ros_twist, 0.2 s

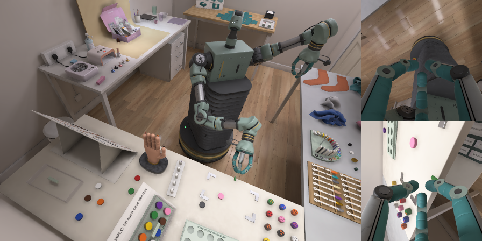R 710 -212 50, 68 -49 -55, -26 55 -80, 14, tips 0 -15 146, 13 8 146, -13 8 147. L 374 252 322, -1 0 -100, 76 -65 0, 13, tips 0 15 147, 12 -7 147, -13 -7 147. Base. Camera 1017 -647 844, -64 23 -73, 28 96 6

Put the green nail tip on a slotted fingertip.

right_twist: {linear: {x: -0.013, y: 0.008, z: -0.015}, angular: {x: -0.75, y: 0.37, z: 0.49}}
right_gripper: {position: 0.014}
right_thumb: {thumb_x: 0.000, thumb_y: 0.000, thumb_z: 0.000}
right_index: {index_x: 0.000, index_y: 0.000, index_z: 0.000}
right_middle: {middle_x: 0.000, middle_y: 0.000, middle_z: 0.000}
left_twist: {linear: {x: 0.000, y: 0.000, z: 0.000}, angular: {x: 0.00, y: 0.00, z: 0.00}}
left_gripper: {position: 0.014}
left_thumb: {thumb_x: 0.000, thumb_y: 0.000, thumb_z: 0.000}
left_index: {index_x: 0.000, index_y: 0.000, index_z: 0.000}
left_middle: {middle_x: 0.000, middle_y: 0.000, middle_z: 0.000}
cmd_vel: {linear: {x: 0.000, y: 0.000}, angular: {z: 0.00}}
